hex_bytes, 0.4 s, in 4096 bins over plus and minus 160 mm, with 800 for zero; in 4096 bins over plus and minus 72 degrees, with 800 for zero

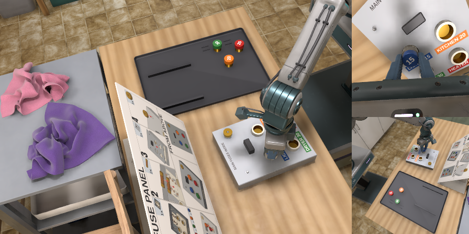R 155 932 503, 0 100 0, 20 0 98, 30. Camera 999, -9 83 55, 99 11 0

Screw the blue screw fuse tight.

8007FE8057FD802DB3FFC
